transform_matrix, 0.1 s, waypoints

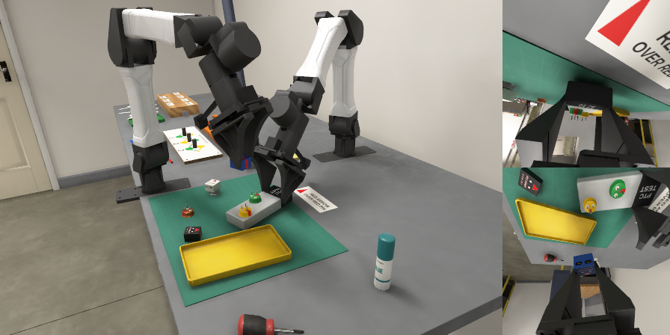R 372 -124 167, 45 25 -86, -52 85 -3, 28. L 280 -24 25, 29 -58 -76, 89 45 1, 59. Camera 984 -286 421, -88 26 -39, 30 95 -6
right matrix: -0.725 -0.522 0.449 0.372 -0.461 0.853 0.246 -0.124 -0.511 -0.028 -0.859 0.167; gripper: 0.028
left matrix: -0.336 0.894 0.295 0.280 0.684 0.447 -0.577 -0.024 -0.648 0.008 -0.762 0.025; gripper: 0.059

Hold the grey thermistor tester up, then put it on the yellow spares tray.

right matrix: -0.726 -0.524 0.445 0.371 -0.464 0.851 0.245 -0.125 -0.507 -0.028 -0.861 0.167; gripper: 0.017
left matrix: -0.340 0.878 0.338 0.309 0.642 0.479 -0.598 -0.038 -0.687 0.014 -0.726 0.084; gripper: 0.049
